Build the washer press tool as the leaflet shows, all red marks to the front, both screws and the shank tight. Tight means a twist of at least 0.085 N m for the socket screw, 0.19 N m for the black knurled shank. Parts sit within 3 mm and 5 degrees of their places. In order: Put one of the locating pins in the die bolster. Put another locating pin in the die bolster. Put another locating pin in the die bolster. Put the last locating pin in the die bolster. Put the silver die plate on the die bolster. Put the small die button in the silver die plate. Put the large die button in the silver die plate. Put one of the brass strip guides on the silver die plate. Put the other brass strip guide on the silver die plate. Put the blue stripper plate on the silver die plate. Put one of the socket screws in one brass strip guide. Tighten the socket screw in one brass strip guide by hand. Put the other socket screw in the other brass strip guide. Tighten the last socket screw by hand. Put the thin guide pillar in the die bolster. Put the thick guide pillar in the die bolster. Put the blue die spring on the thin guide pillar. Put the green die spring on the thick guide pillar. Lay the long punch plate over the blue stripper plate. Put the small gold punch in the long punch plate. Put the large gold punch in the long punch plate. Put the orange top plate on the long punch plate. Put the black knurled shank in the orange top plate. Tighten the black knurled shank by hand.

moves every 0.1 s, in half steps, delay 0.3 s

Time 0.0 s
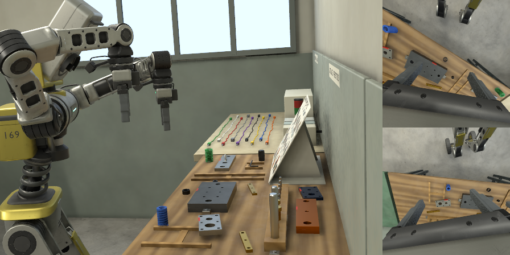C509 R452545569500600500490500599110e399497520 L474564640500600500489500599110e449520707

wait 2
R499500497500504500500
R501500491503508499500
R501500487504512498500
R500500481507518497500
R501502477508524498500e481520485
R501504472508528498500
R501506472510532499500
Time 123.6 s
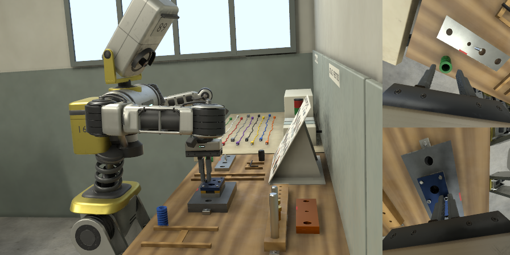C509 R504607622500600500403500524009e506547550 L511605754500600500504500400050e440560751

R500500500500618500500
R499500502500620500500
R499500502500620500500
R499500502500618500500
R499500502501618498500
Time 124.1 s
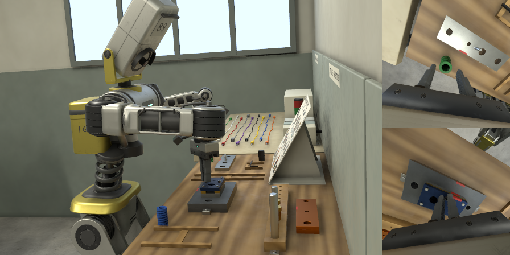C509 R504607622500600499467501594009e506548550 L512605754500600500504500400050e440560751

R499500502501620498500
R498500503503620499500
R500500504503620499500
R500500504503618499500
R500500504503618499500
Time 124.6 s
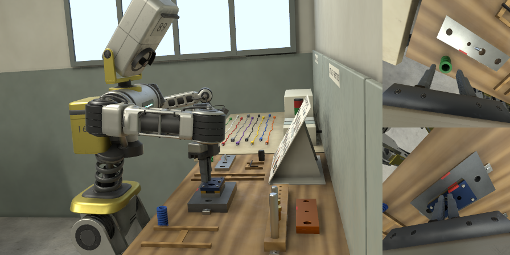C509 R504607621500600499569501572009e506551550 L512605754500600500504500400050e440560751

R500500504501620498500
R500500504501620498500
R502500504503618499500
R502500504503618499500
R502500504501620498500
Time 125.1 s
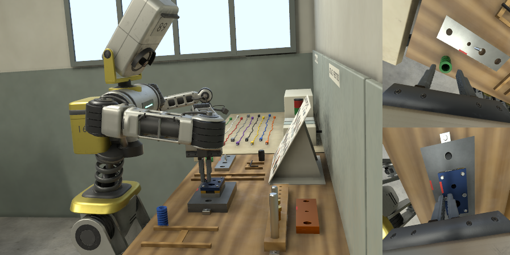C509 R504607621500600500596500471009e506554549 L511605754500600500504500400050e440560751

R502500504501620498500
R502500504501620498500
R503500502501618498500
R503500502501618498500
R503500502501620498500e498512503
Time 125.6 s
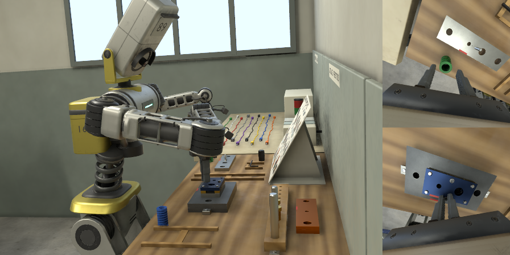C509 R504607621500600500519500402009e505559550 L511605754500600500504500400050e440560751

R503500502501620498500
R502500501501612498510
R502500501501572498508
hold
R502500501500504500500
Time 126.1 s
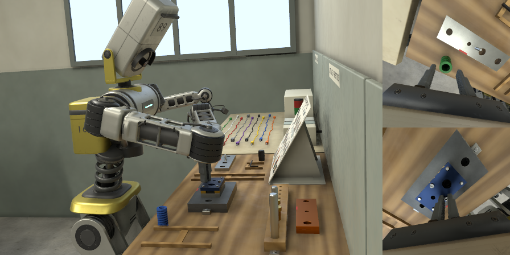C509 R504607622500600500421500438009e504563550 L511605754500600500504500400050e440560751

R500500500500492500500
R500500500500450500500
R500500500500406500500
R501498498500384500500
R500500500500380500500
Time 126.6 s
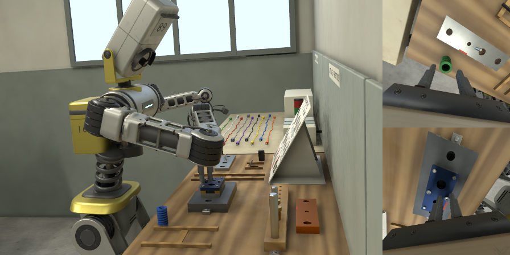C509 R504607622500600500407500464017e504564551 L511605754500600500504500400050e440560751

R500500500500380500500
R500500500500380500500
R500500500500378500500
R500500500500378500500
R500500500500380500500
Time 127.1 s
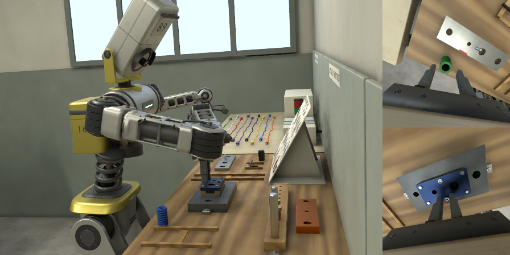C509 R504607622500600501479501402017e505559550 L511605754500600500504500400050e440560751

R500500500500380500500
R500500500500380500500
R500500500500380500500
R500500500500380500500
R500500500500380500500
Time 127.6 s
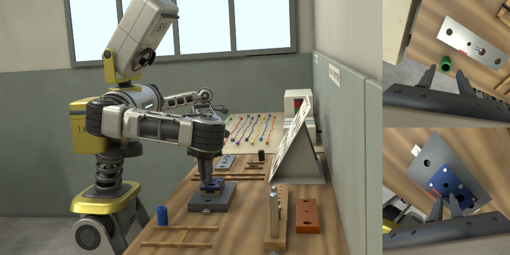C509 R504607622500600501578501437017e505555549 L511605754500600500504500400050e440560751

R498500499500378500500
R498500499500378500500
R500500500500380500500
R500500500500380500500
R500500500500380500500
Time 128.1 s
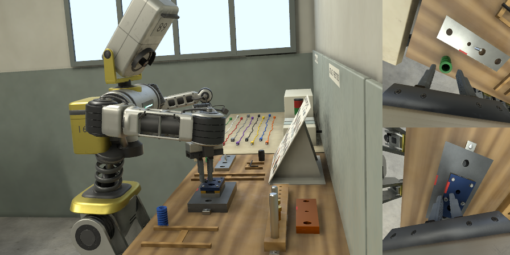C509 R504607622499600500591500542017e506552550 L511605754500600500504500400050e440560751

R500500500500380500500
R500500500500380500500
R500500500500380500500
R500500500498378499500
R500500500498386499483
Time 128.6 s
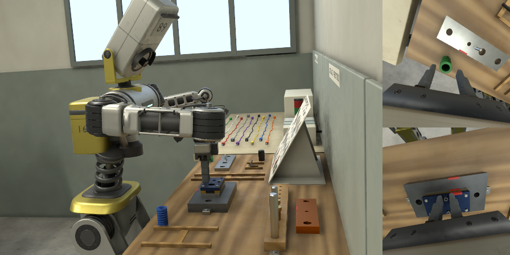C509 R504607622500600500503500600017e506549550 L511605754500600500504500400050e440560751

R500500500500428500500
hold
hold
R500500500500508500500
R500500500500548500500
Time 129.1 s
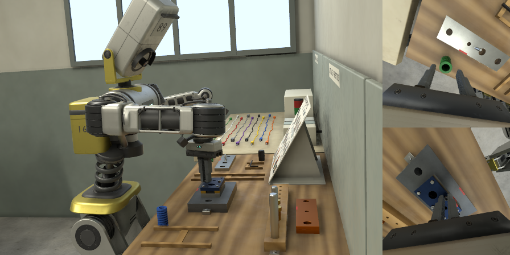C509 R504607622501600500419501559009e506547550 L512605754500600500504500400050e440560751

R500498500500594500500
R500498500500616500500
R499498502500620500500
R499498502500620500500
R499498502502620501500
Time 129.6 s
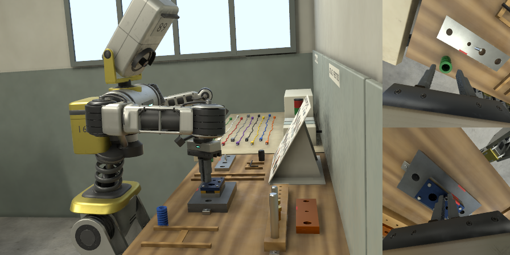C509 R504607622501600500443501582009e506547550 L512605754500600500504500400050e440560751

R499498502502620501500
R499498502501622498500
R499498502501622498500
R501498503501620498500
R501498503502620501500
